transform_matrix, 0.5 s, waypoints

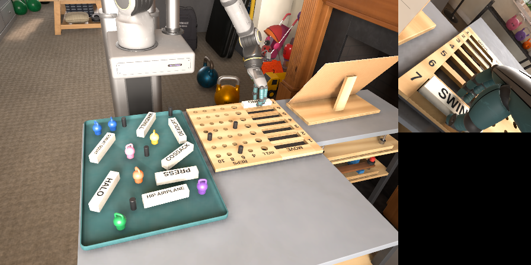R 305 388 38, 0 1 -100, 100 -3 0, 30, tips 13 18 105, 18 60 106, 4 60 105. Base. Camera 1096 -95 548, -76 26 -60, 29 96 5
matrix: 0.034 0.999 0.003 0.305 0.999 -0.034 0.006 0.388 0.006 0.003 -1.000 0.038; gripper: 0.030; thumb: 0.013 0.018 0.105; index: 0.018 0.060 0.106; middle: 0.004 0.060 0.105
base: 0.000 0.000 0.000

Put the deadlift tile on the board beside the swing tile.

matrix: 0.592 0.806 0.006 0.341 0.806 -0.592 0.004 0.256 0.007 0.003 -1.000 0.087; gripper: 0.032; index: 0.018 0.062 0.106; middle: 0.004 0.062 0.105
